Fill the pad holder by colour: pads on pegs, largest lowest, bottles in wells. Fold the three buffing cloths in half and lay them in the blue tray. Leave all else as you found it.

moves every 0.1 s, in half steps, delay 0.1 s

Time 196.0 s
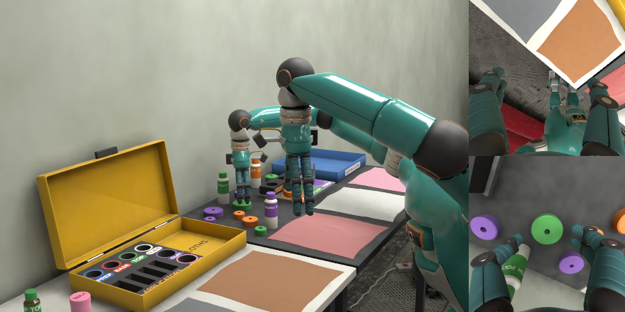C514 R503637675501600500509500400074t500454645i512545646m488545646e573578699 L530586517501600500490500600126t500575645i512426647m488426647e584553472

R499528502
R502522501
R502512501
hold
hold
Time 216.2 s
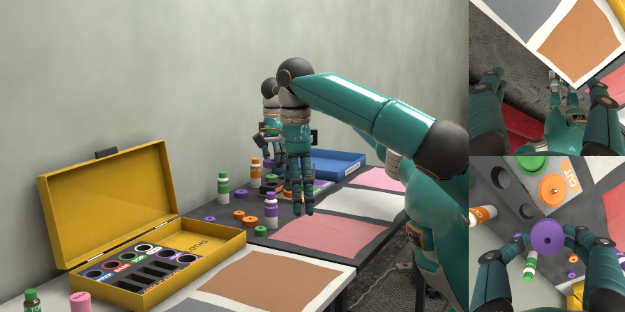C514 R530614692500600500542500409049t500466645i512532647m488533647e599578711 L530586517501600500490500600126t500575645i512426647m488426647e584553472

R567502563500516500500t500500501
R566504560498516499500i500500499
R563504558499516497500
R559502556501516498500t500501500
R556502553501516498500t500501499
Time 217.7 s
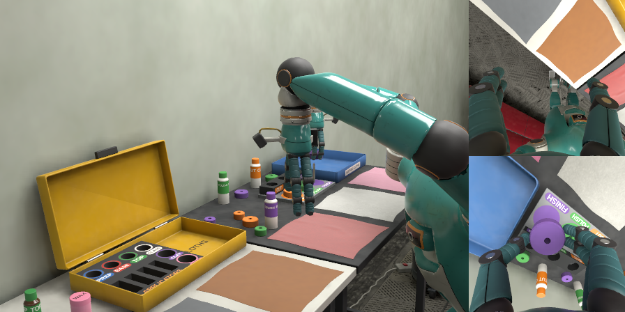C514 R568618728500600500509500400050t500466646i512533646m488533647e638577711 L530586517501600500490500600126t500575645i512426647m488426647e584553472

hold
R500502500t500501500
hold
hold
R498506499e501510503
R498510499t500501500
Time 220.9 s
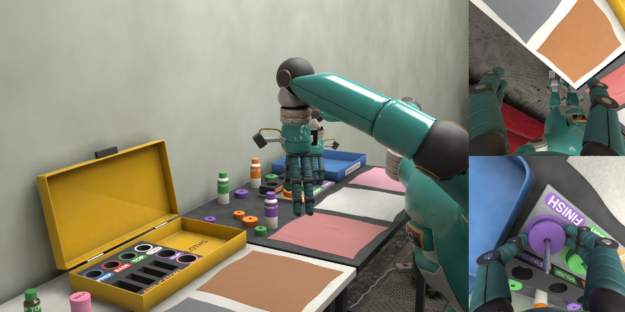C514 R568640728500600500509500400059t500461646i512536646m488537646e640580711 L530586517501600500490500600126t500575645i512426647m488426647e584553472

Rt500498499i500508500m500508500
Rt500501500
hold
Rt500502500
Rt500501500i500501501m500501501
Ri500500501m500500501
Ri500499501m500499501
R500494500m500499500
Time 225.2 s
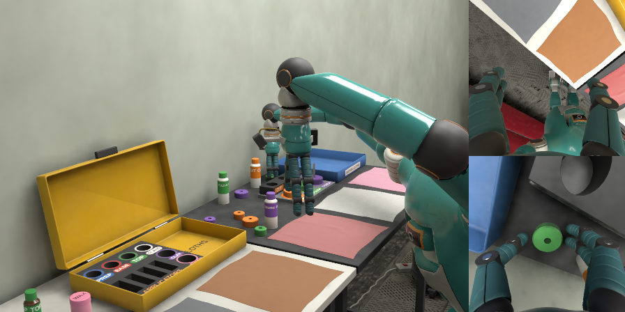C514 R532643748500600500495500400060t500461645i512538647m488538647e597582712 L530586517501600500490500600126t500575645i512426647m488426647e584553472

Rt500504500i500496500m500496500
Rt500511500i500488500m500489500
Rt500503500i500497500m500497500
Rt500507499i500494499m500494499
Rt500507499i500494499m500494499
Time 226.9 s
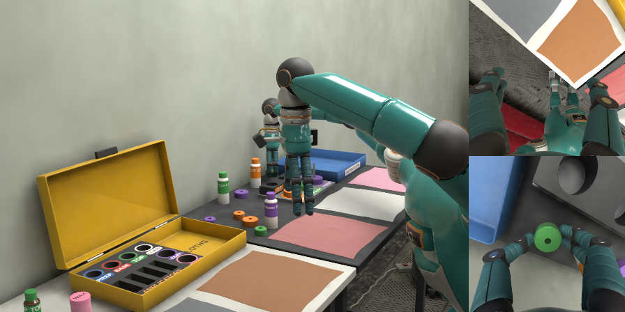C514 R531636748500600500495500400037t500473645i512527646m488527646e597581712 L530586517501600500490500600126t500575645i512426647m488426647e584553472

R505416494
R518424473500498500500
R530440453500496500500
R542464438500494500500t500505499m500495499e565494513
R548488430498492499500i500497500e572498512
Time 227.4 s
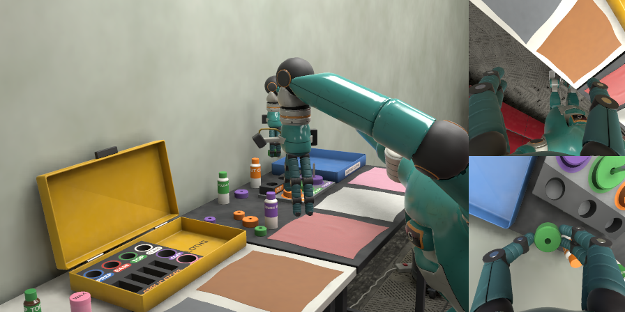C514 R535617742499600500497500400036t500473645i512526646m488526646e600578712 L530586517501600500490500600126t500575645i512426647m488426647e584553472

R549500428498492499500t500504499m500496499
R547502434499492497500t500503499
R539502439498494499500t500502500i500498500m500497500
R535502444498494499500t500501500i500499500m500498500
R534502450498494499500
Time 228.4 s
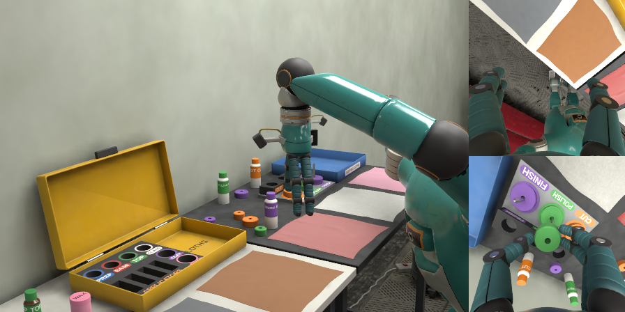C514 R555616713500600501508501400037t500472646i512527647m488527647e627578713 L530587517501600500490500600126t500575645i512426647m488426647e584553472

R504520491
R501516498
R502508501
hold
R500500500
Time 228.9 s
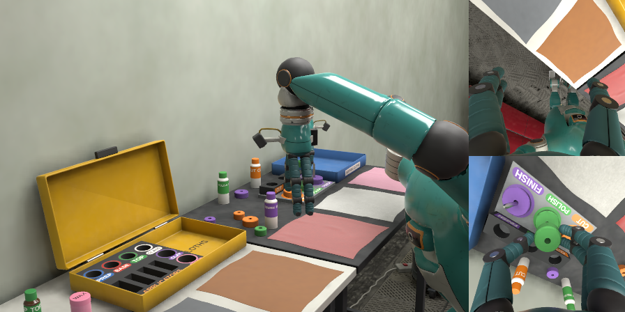C514 R557620711500600500509500400038t500472646i512527647m488527647e629578713 L530586517501600500490500600126t500575645i512426647m488426647e584553472

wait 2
R498504499
R496510500t500501500
R497514501
R500514500
R500514500
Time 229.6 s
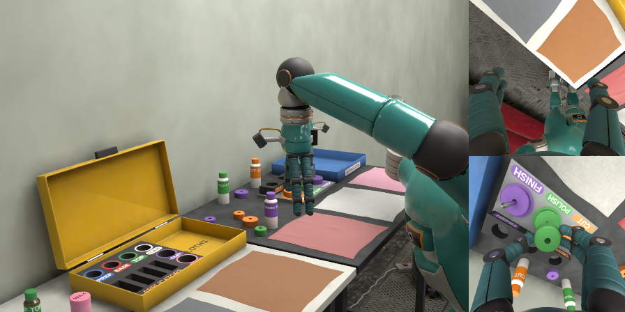C514 R556622711501600500509500400038t500472646i512527647m488527647e629578713 L530586517501600500490500600126t500575645i512426647m488426647e584553472

R500516500
R500520500
R500524500
R500528500e504508502
R500532500
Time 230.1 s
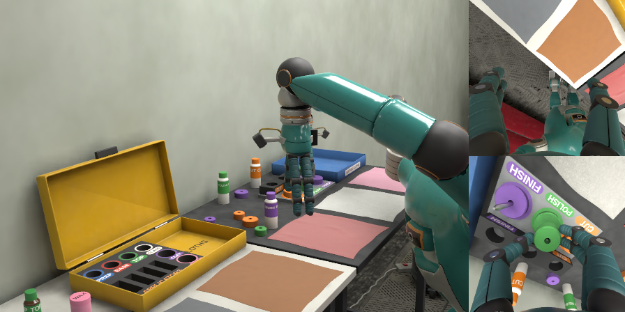C514 R556627711500600500509500400038t500472646i512527647m488527647e630578713 L530586517501600500490500600126t500575645i512426647m488426647e584553472

R500530500
R500526500
R500520500
R500514500
R500508500
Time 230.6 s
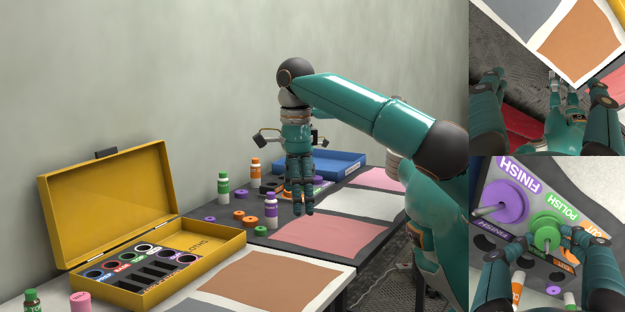C514 R556634711501600500509500400038t500472646i512527647m488527647e630579713 L530586517501600500490500600126t500575645i512426647m488426647e584553472

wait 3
Rt500501500m500499500
Rt500501500m500499500
Rt500499500i500501500m500501500
Rt500498500i500503500m500502500
Rt500496500i500504500m500504500
Rt500495500i500505500m500505500
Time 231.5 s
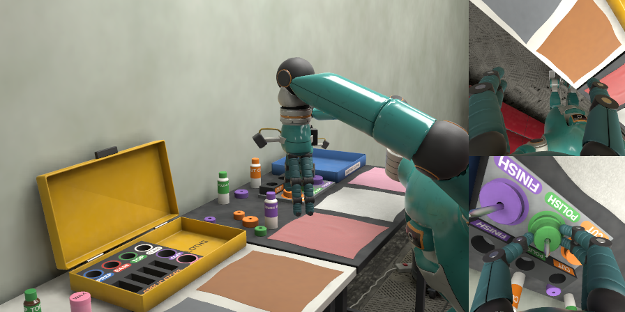C514 R556635711500600500509500400040t500471646i512528647m488527647e630579713 L530586517501600500490500600126t500575645i512426647m488426647e584553472

Rt500493500i500507500m500510500
Rm500510500
Rm500506500
Rm500501500
Rm500499500
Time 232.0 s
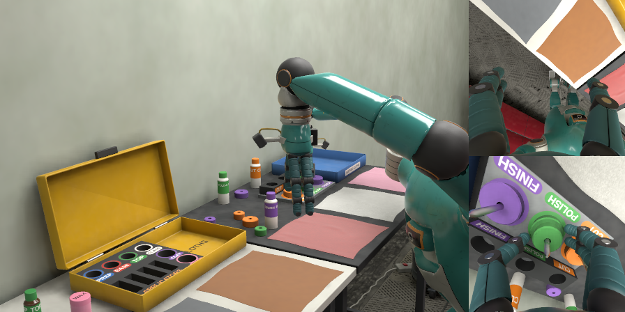C514 R556635711500600500509500400056t500463646i512536647m488537647e630579713 L530586517501600500490500600126t500575645i512426647m488426647e584553472

hold
Rm500499500
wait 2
R500484500
R500466500
R500450500
R500440500e492502503
R492432498e478502504
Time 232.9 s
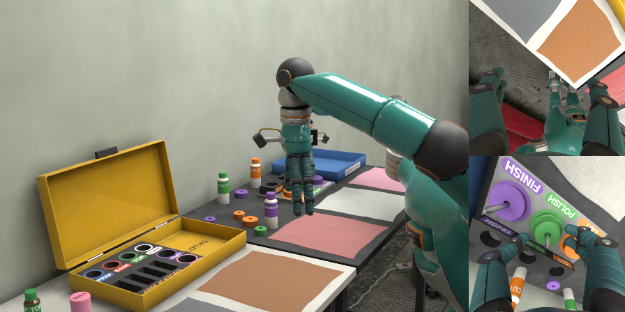C514 R556629711500600500509500400056t500463646i512536647m488537647e630578713 L530586517501600500490500600126t500575645i512426647m488426647e584553472

R479432498t500498500i500502500m500501500e464498504
R455454495e445496504
R433476491500502500500i500502500e429498503
R423494488m500501500
R420500489500502500500
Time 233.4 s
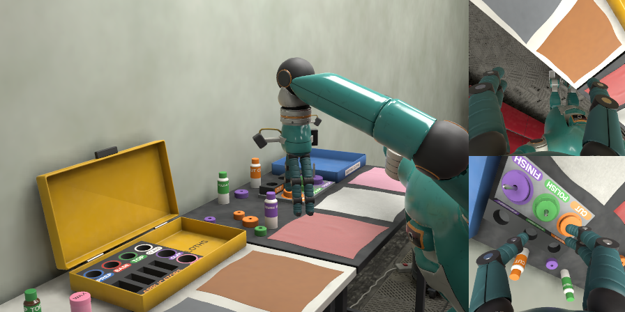C514 R547615710500600500508500400059t500461646i512537647m488537647e618578714 L530587517501600500490500600126t500575645i512426647m488426647e584553472

R422502490
R420500489500502500500
R420502489500504500500
R422502490
R422502490501502503500
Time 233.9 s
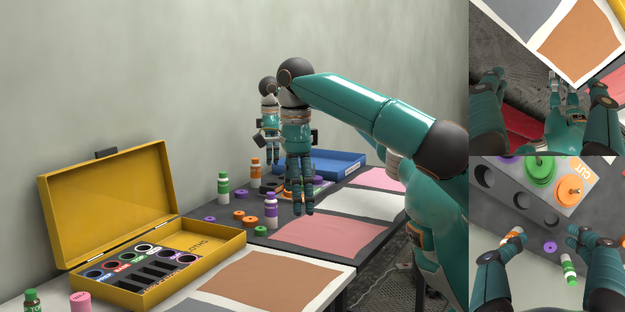C514 R526615707501600499506499400059t500461646i512538647m488538647e596579711 L530586517500600500490500600126t500575645i512426647m488426647e584553472

R422502490
R427508490502502501500
R435520492e442504469
R456536494
R477546497
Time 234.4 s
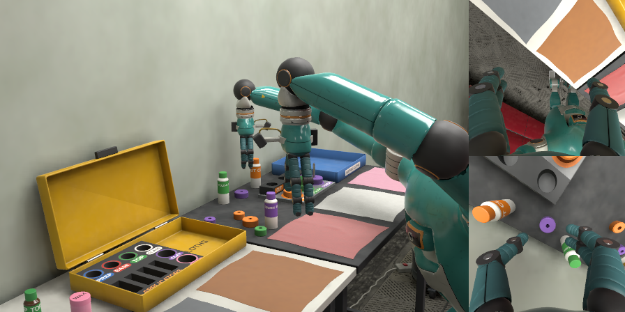C514 R506617704501600500504500400059t500461646i512538647m488538647e577581703 L530586517501600500490500600126t500575645i512426647m488426647e584553472

R493552501
R500546500
R500538500
R500532500
R500526500
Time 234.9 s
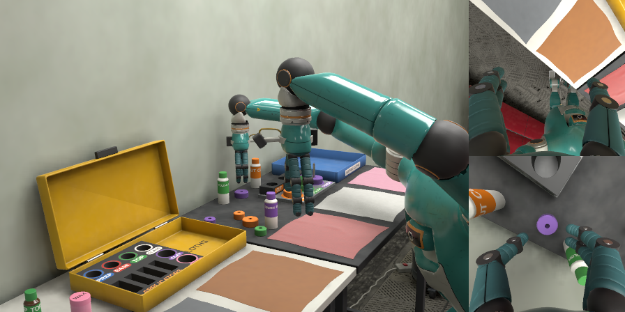C514 R503629704501600500504500400059t500461646i512538647m488538647e576584703 L530586517501600500490500600126t500575645i512426647m488426647e584553472

R500518500
R500510500
hold
hold
hold
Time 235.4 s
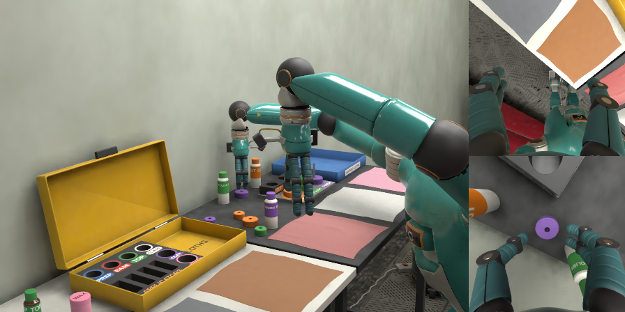C514 R503633704500600500504500400059t500461646i512538647m488538647e577585704 L530586517501600500490500600126t500575645i512426647m488426647e584553472

R500510500
R500520500
R500528500
R500530500
R500526500
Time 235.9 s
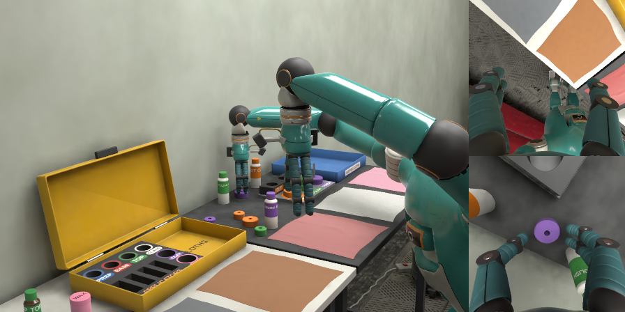C514 R503638704501600500504500400059t500461646i512538647m488538647e577586704 L530586517501600500490500600126t500575645i512426647m488426647e584553472

R503522499
R501520498
R500514500
R500508500
hold
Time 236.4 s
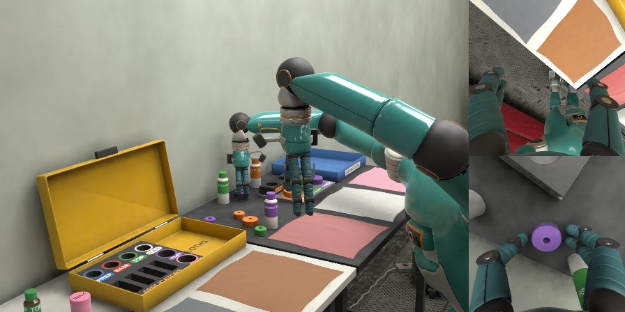C514 R503643703500600500504500400059t500461646i512538647m488538647e577587705 L530586517501600500490500600126t500575645i512426647m488426647e584553472

hold
Rt500505500i500496500m500496500
Rt500511500i500489500m500489500
Rt500504499i500497500m500497500
Rt500507498i500494499m500493499
Rt500507498i500494499m500493499
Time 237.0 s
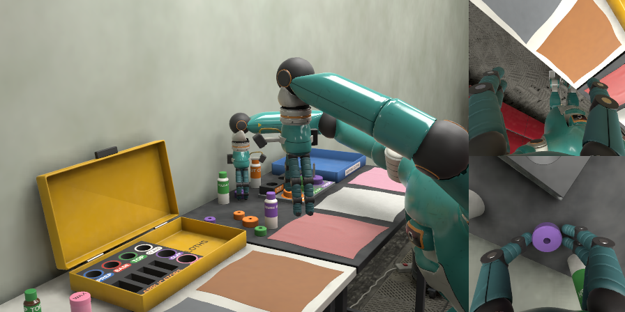C514 R503643703500600500504500400047t500468646i512532647m488532647e577587705 L530586517501600500490500600126t500575645i512426647m488426647e584553472

Rt500507499
Rm500495499
Rt500505499i500496499m500494499
Rt500506499i500496500
hold
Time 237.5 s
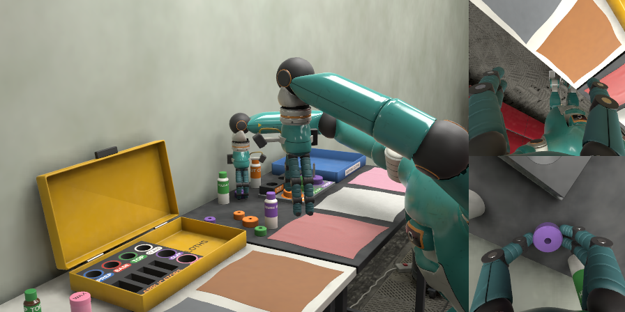C514 R503643703500600500504500400039t500472645i512527646m488528646e578587705 L530586517501600500490500600126t500575645i512426647m488426647e584553472

hold
hold
R500484500t500503500i500498500m500496500
R500466500
R500450500
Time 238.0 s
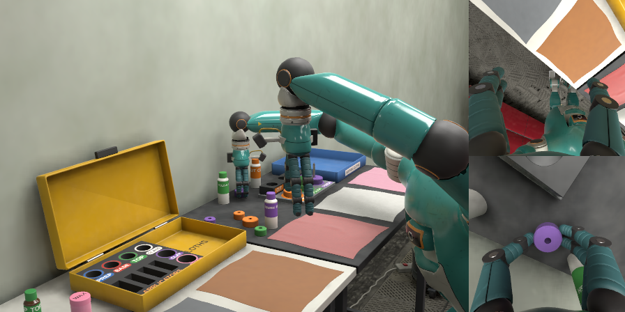C514 R503641703500600500504500400038t500472645i512527647m488528647e577587705 L530586517501600500490500600126t500575645i512426647m488426647e584553472

R500440500t500505499i500497499m500495499
R500426500t500504499i500498499m500496499
R502416501t500503499
R515418505
R536428513
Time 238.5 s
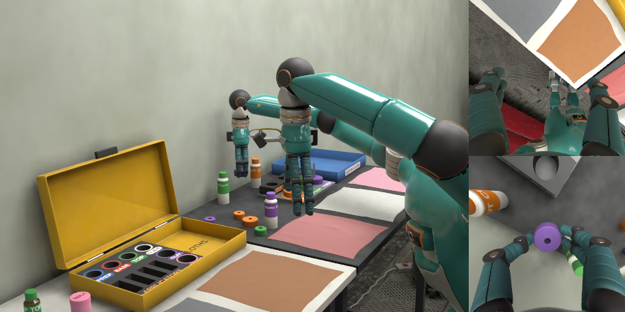C514 R504622704500600500504500400037t500473645i512526646m488527647e576583703 L530586517501600500490500600126t500575645i512426647m488426647e584553472

R560454523i500499500
R577480530500498500500t500504499
R584496533i500498500
R585502531
R585504531498498499500
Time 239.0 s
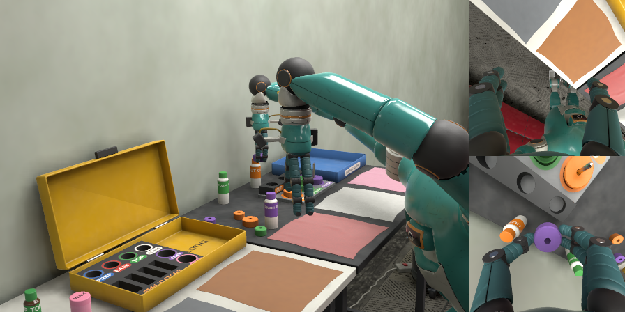C514 R522614711500600500505500400037t500473645i512526646m488527647e590579709 L530586517501600500491500600126t500575645i512426647m488426647e584553472

R585502531e585494518
R581502530500498500500e579500513
R579504530
R575502529501498498500i500499500
R570502526t500503500
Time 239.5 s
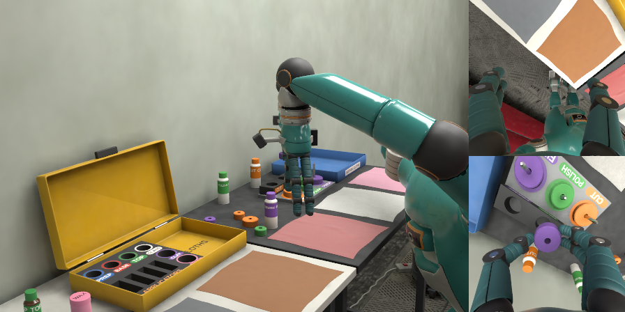C514 R544615719499600500507500400036t500473645i512526646m488527647e614578714 L530586517501600500490500600126t500575645i512426647m488426647e584554472

R562502524
R558502522498498499500e553504497
R553502520t500502500m500498500e546508498
R547502517i500499500e540506496
R541502516t500501500e537504494
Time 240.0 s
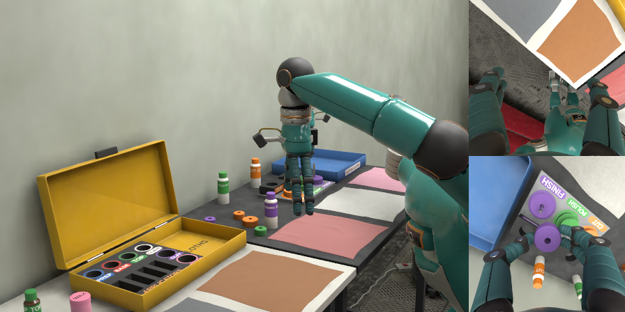C514 R560615725500600500508500400037t500473646i512526646m488527647e629578713 L530586517501600500491500600126t500575645i512426647m488426647e584553472

R536506513501498498500i500500499m500498500
R526512511i500501500m500499500
R517518506t500501499
R507518504
R502516501i500499500
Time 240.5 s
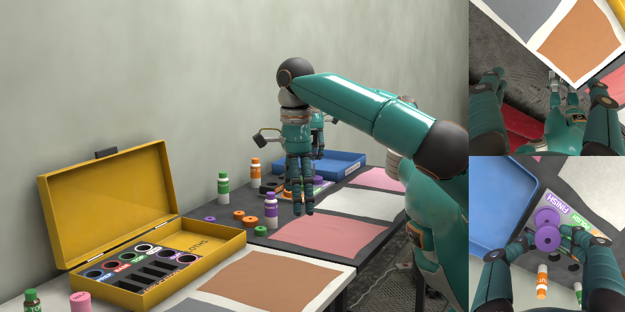C514 R568618728500600500509500400037t500473645i512527646m488528647e637579712 L530586517501600500490500600126t500575645i512426647m488426647e584553472

R500510500
Rt500503500i500498500m500497499
hold
hold
hold
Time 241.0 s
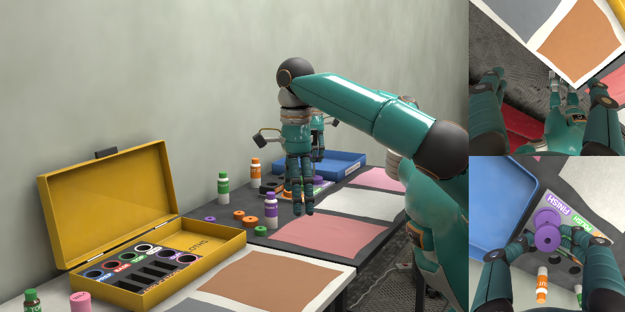C514 R568620728501600500509500400037t500473646i512526647m488527647e638579712 L530586517501600500490500600126t500575645i512426647m488426647e584553472

R499504502t500502500
R499508502m500498500
R499512502t500501500
R500514500t500501499i500499500
R500516500i500500499
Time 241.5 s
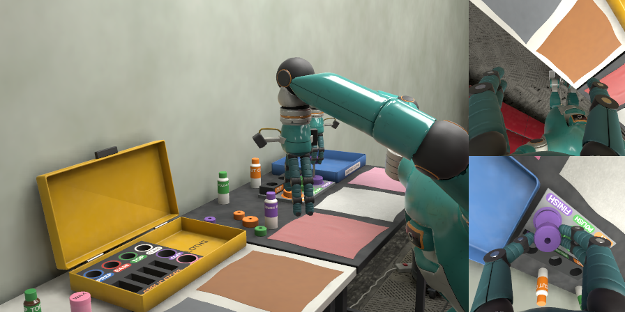C514 R567622728501600500509500400037t500473646i512526647m488527647e638579712 L530586517501600500490500600126t500575645i512426647m488426647e584553472

R500516500i500501500
R500520500m500499500
R500524500t500502500i500499500e504510502
R500528500t500503500i500498500m500497500
R500530500m500497499
